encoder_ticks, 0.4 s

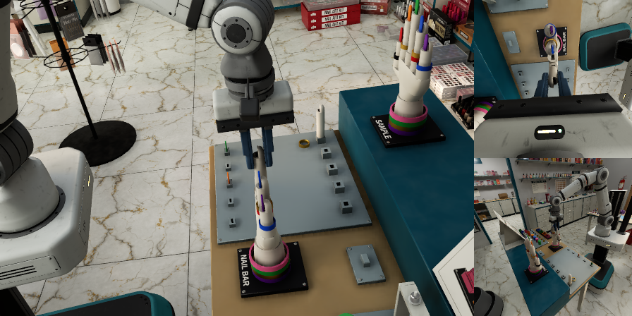R joints 26 20 96 0 64 72, 528 -224 216, 0 1 -100, -99 14 0, 18. Torso joints 421. Camera 430 -781 649, 9 79 -60, 97 -20 -12
2342,2270,3146,2054,2776,2865,18,421

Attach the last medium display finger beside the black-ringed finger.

2339,2277,3160,2047,2754,2870,12,421
